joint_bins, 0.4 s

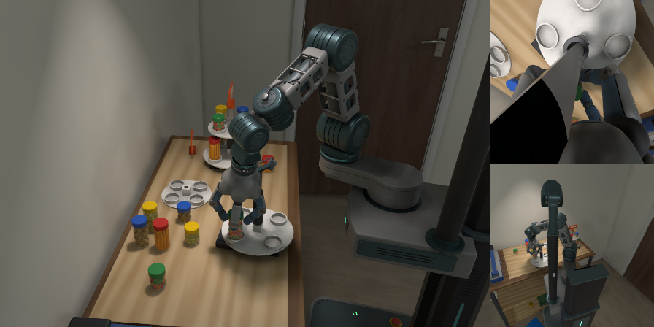R joints 16 -75 15 113 14 51 -52, 450 221 110, 13 -8 -99, -17 98 -10, 37, tips 0 -27 157, 29 0 157, 0 29 158, -28 0 158. Torso joints 579. Base. Camera 200 1084 806, 22 -83 -51, -96 -26 2

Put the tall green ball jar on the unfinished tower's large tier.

125 130 117 122 134 145 121 89 128 120 128 134 128 128 128 134 128 120 128 128 128 128 128 128
